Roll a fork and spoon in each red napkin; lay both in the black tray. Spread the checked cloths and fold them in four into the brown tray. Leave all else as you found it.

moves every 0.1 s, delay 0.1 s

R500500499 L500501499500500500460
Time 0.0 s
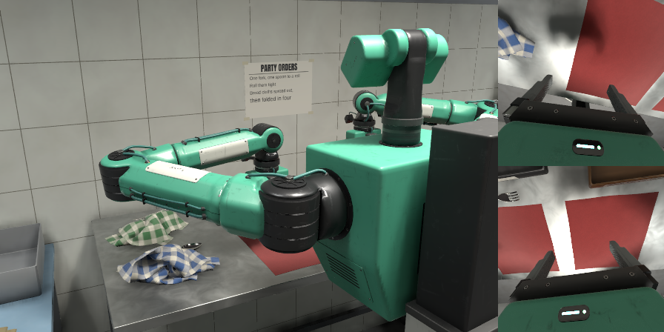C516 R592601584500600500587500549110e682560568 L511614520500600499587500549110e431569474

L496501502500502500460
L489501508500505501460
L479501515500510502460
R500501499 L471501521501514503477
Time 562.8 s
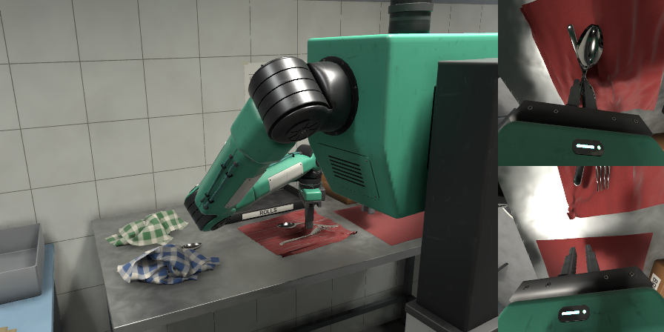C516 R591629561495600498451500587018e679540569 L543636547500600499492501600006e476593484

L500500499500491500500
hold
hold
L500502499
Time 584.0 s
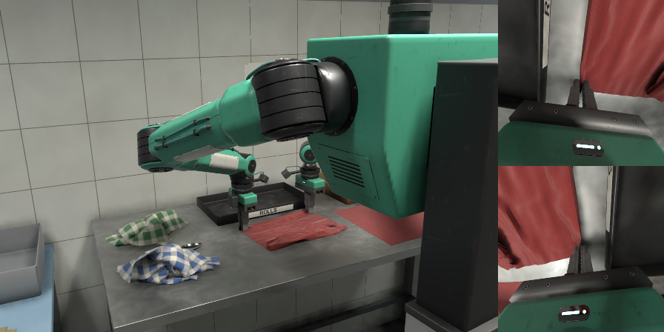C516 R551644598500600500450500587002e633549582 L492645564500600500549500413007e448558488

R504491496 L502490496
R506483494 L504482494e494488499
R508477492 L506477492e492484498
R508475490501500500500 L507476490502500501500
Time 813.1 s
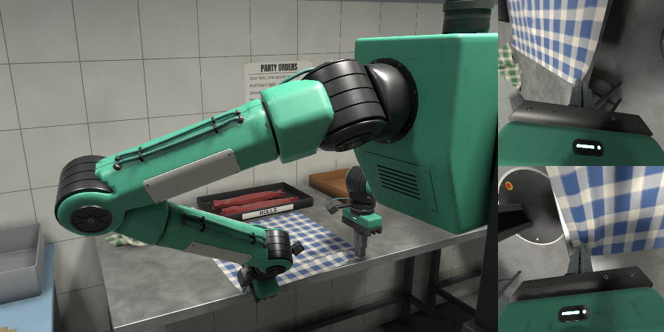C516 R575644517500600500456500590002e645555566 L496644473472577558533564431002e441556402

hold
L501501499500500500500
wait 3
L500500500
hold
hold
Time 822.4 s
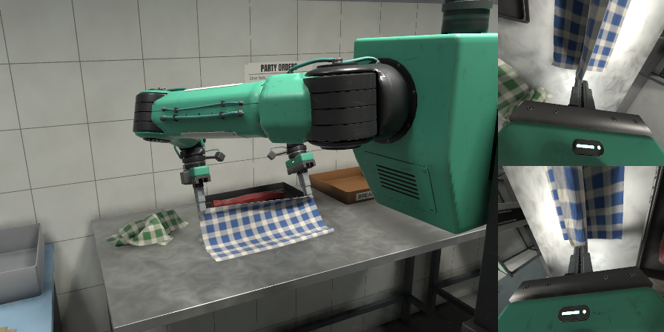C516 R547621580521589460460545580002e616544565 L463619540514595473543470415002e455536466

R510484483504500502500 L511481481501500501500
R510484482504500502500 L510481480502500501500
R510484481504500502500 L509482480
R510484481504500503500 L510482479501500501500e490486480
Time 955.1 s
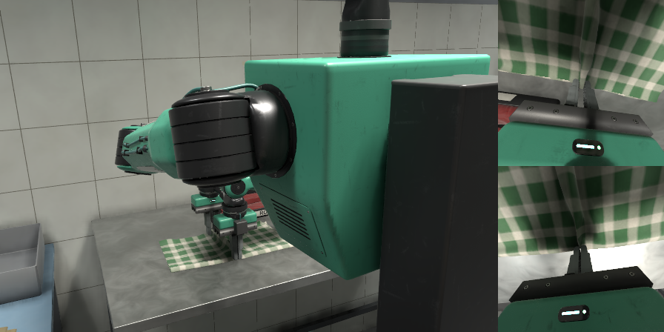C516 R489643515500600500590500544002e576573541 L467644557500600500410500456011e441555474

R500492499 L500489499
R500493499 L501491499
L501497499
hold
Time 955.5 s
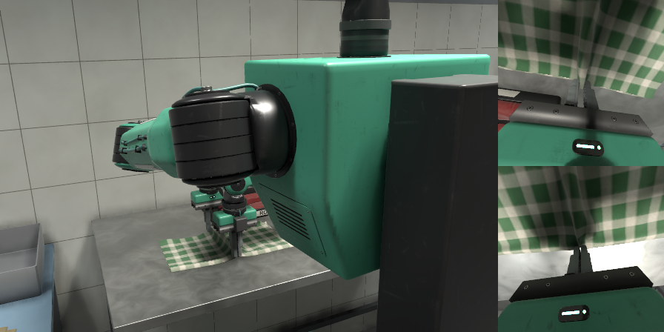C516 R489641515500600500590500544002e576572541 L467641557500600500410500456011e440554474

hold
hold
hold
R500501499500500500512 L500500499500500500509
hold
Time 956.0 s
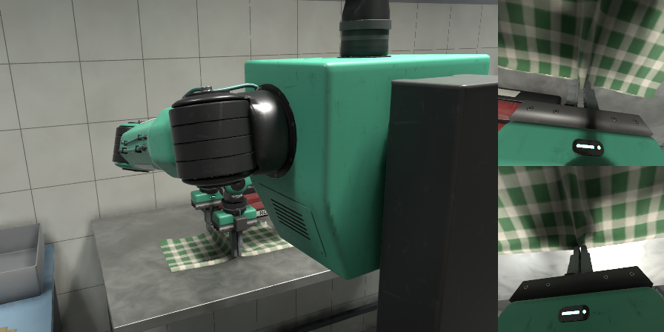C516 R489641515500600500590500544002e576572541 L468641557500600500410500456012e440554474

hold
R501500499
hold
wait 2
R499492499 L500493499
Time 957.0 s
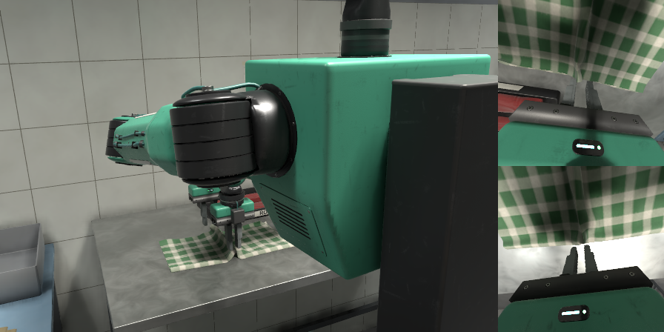C516 R486634514500600500590500544014e575570542 L465634555500600500410500456020e437550473

R467496486e467497490 L470497483e477495484
R464500485e464498487 L467500482e477497482
R464500485e465499484 L467500482e478497482
R465502484501501501500e466501482 L468501482
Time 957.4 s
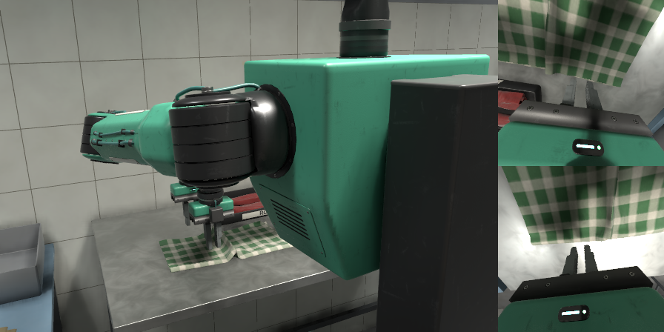C516 R472632509501600499590500544014e561568538 L452632549500600500410500456020e427546466

R466503484e467501481 L469503483500501500500
R466505484500502500500e467502479 L470506483500502500500
R466506485500502500500e468502477 L472507484500502500500
R473506487500502501500e475501481 L477506487500502500500
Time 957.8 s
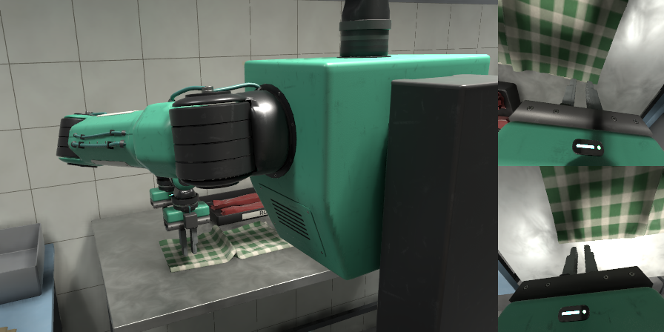C516 R457633502501600500591500542014e546569529 L438634542500600500409500458020e418546458

R481504491 L484504490
R491503496 L493502495
hold
R501500500
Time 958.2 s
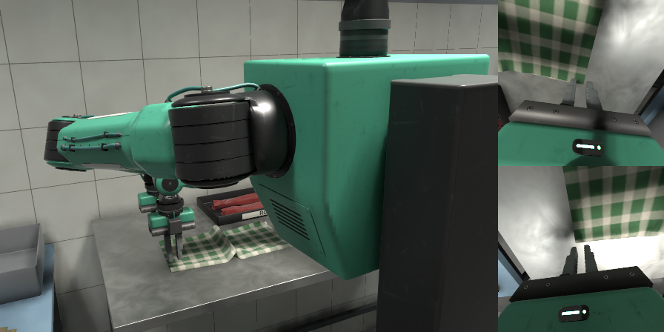C516 R449635499500600500591500541014e538569523 L432635539501600500409501459020e414547453

hold
L501500499
hold
hold
R502501500
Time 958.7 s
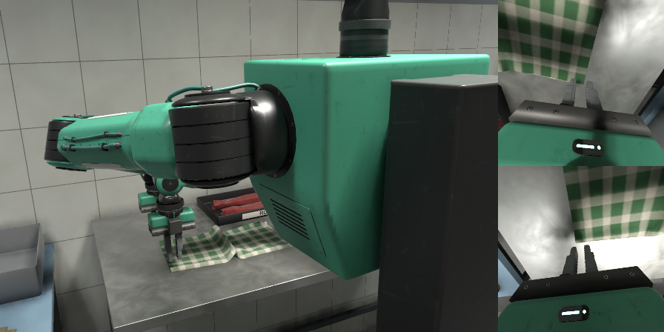C516 R449635499500600500591500541014e538569523 L432635539501600500409500459020e414547453

hold
L502500499
hold
hold
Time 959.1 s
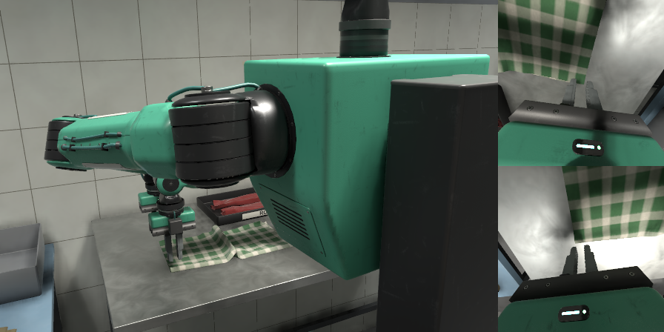C516 R449635500500600500591500541014e538569523 L432635539501600500409500459020e414546453

R501501500500501500520 L500501501500501500516
R500503501 L500503503
R500505502 L501505505
R501506502 L501507506
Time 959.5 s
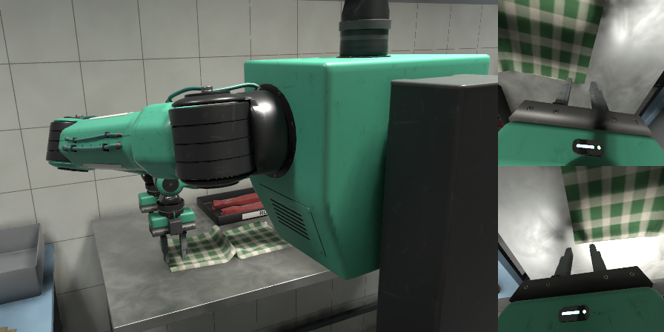C516 R449636500500600500592500540034e538570523 L432636540501600500408501460036e414547454

R501507501 L501508505
R501508500 L501508504
R501508499 L501507502
R501506500 L500505500
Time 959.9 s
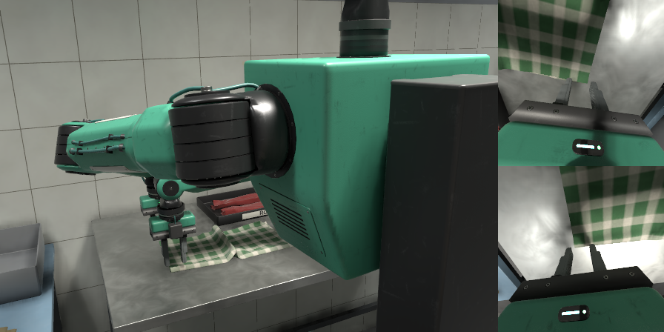C516 R449639501500600500592500540034e538571523 L432639542501600500408501460036e417549456

L501503499
hold
hold
hold
R501504499 L500503499
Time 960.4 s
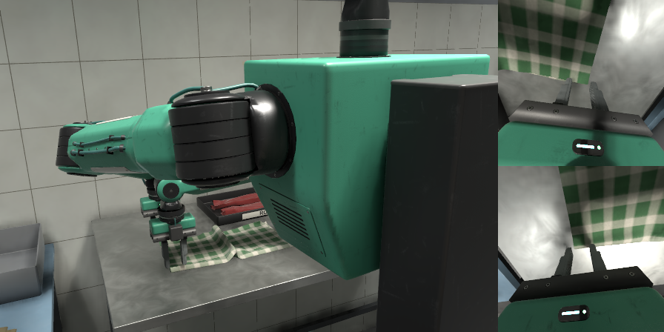C516 R449640501500600500592500540034e538572522 L432640542501600500408501460036e418550457

R501507499 L500506499
R500508499 L501508500
R500507500 L501507500
R501507500 L501507499
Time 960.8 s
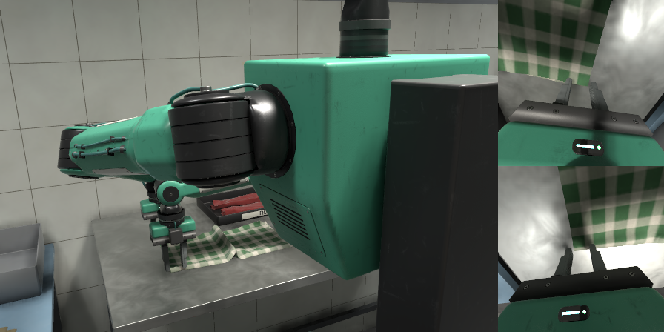C516 R449642501500600500592500540034e538573521 L432643542501600500408501460036e418552457

R501507500 L501506499
L501504499
R501502499
hold
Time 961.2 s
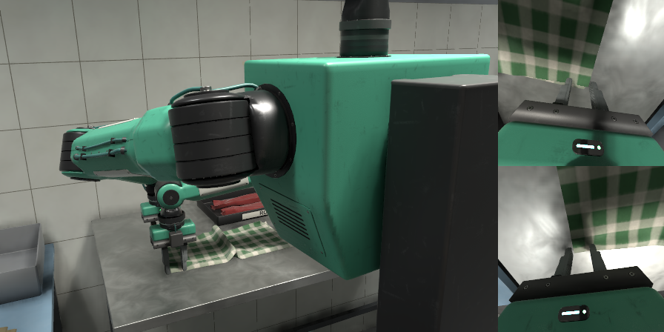C516 R449644501500600500592500540034e538574521 L432644542501600500408501460036e419553457

L501502500
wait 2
L500498500501501499500
L500495500502501497500
L500496501502500496500
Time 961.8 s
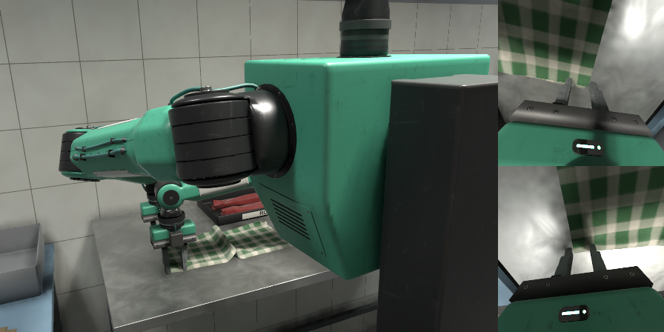C516 R449644501500600500592500540034e538574521 L432644542502600501408502461036e418553457

L500500502502500496500
L500504502
L501506500500500499500
L501504500
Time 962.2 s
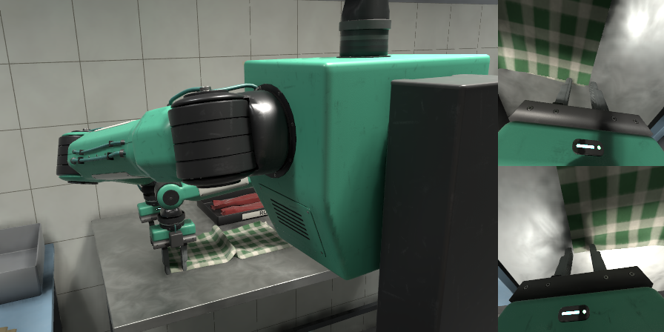C516 R449644501500600500592500540034e538574521 L431644543507600503408507461036e417554455

hold
hold
R501501499500501500497 L501502500500500500497
hold
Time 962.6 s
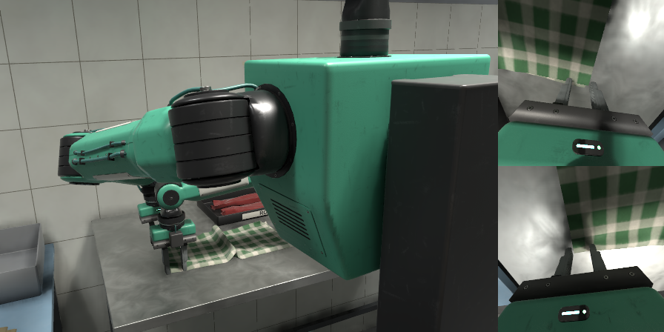C516 R449644501500600500592500540034e538574521 L432644543507600502408507461036e418555456

R501501499500500500500
R501501500500500500497 L501502499500500500497
hold
R500501500500500500497 L501502499500500500497
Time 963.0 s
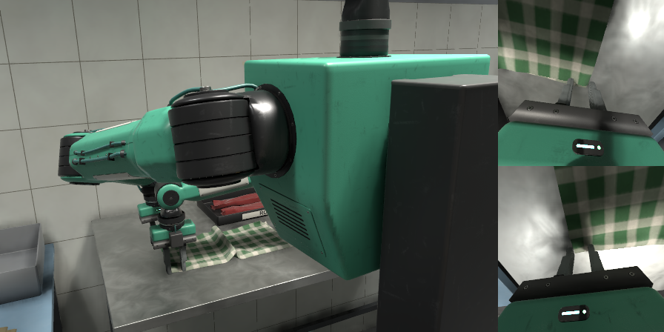C516 R449644501500600500592500539028e538574521 L431644543507600502408507461030e418555456

hold
R501501499500500500497 L501502500500500500497
hold
R501501500500500501497 L501502500501500500497
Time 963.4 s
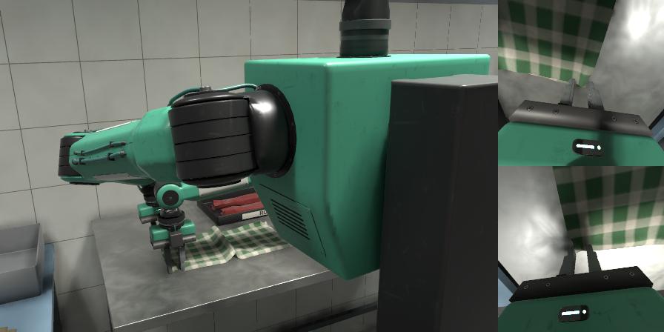C516 R449644501500600500592499539022e538574521 L431645543507600502408507461024e418555456

hold
R501501499500500500497 L501501499500500500497
hold
R500501500500500500497 L501502500500500500497
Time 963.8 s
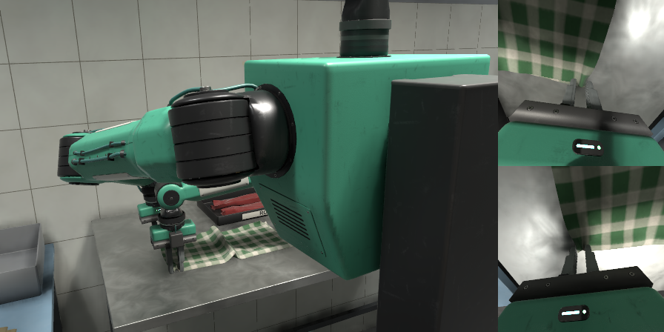C516 R449644501500600500592500539016e538574521 L431644543507600503408507461019e418555455

Le502498503
R501501499500500500497 L501502499500500500497
hold
L501502499500500500497
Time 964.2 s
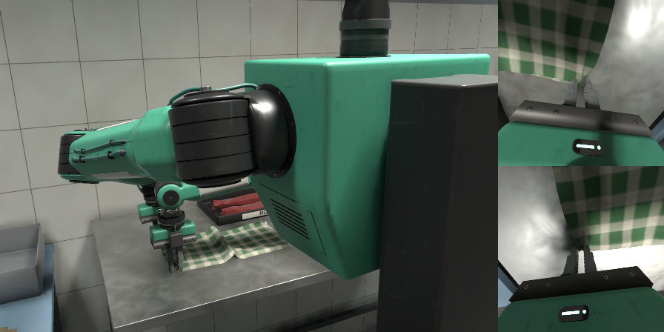C516 R449644501500600500592500539011e538574521 L432644543507600503408508461015e418554456

hold
L500502499500500501497
hold
L500502499500500500497
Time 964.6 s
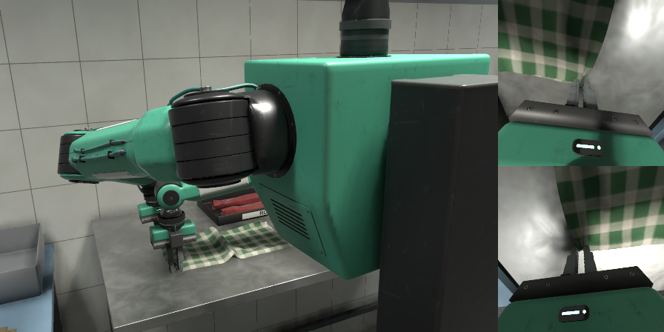C516 R449644501500600500592500539011e538574521 L432644543507600503408507461008e418554456

hold
hold
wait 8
R501501500499500500497 L500502499500499501497
hold
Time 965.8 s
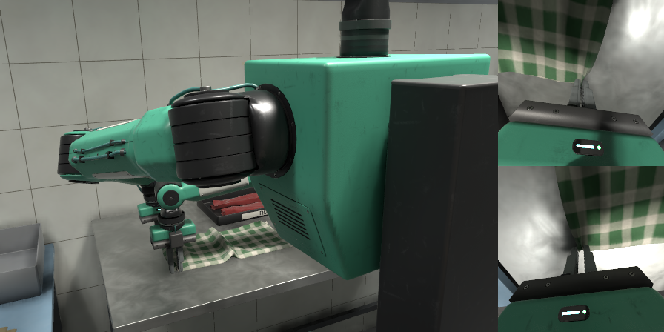C516 R449644501500600500592500539011e538574521 L432644543507600503408508461004e418554456

L500502499500500500500
R500501499 L500502499500500500506
R500501499500500500497
R501501499500500500506
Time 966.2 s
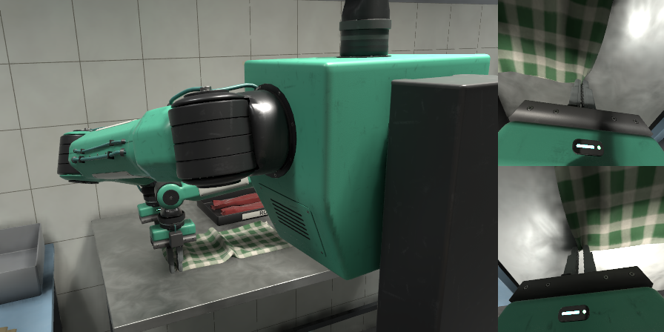C516 R449644501500600500592500539009e538574521 L432644543507600503408508460003e418554456

R501501499500500500506
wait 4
R501497500 L501498500
R502493500 L502493500500500501500
R503487501 L503487500
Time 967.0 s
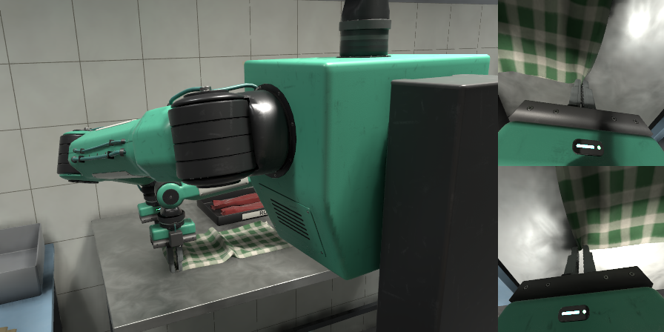C516 R449643501500600500592500539009e538574521 L432644543507600503408507460003e418554456

R504483501 L503483500499500502500
R504480501e502489508 L503480501
R504482501e502488508 L504481501499500502500
R503486500 L503485500
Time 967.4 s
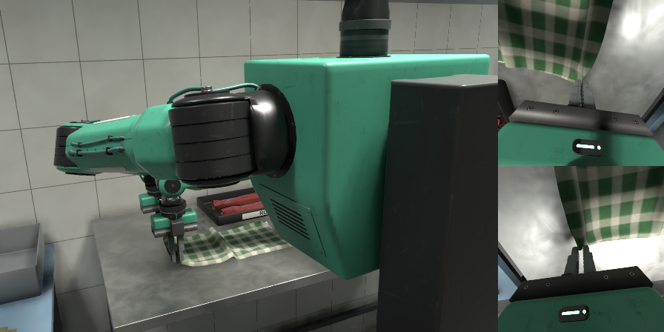C516 R450637501500600500592500539009e539571524 L433637543505600502408505460003e417550456

R502489500 L502489500
L501495499
R501499500
hold
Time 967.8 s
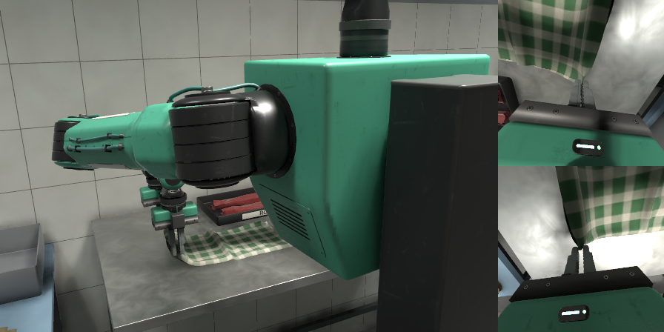C516 R451632501500600500592500539009e540568525 L433632544504600501408504460003e416547456

hold
R503494500 L504494501
R506486502 L506486502500500501500
R509477503 L509477503e501484504
R511472504 L511471503
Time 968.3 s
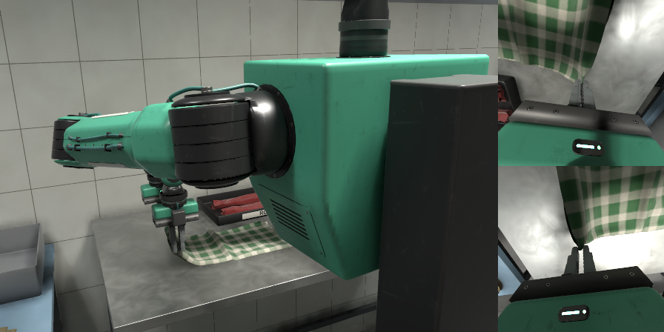C516 R452629502500600500592500539009e541567527 L434629544503600501408504460003e416546456

R512469504 L512468504499501501500
R512469505 L512469504
R512469504 L512469504499500501500
R513469505e508482511 L512469504e504482506
